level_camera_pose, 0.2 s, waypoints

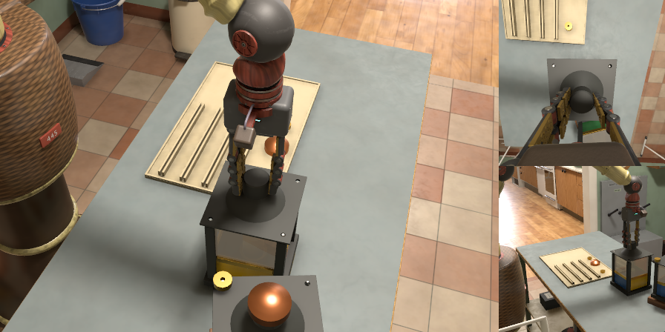R 25 648 589, 1 100 0, 98 -1 -20, 42. Base. Camera 881, 2 72 69, 100 -2 0
R506662397501600500598499480042 B500500500

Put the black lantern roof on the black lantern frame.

R506663397501600500598499480030 B501500500
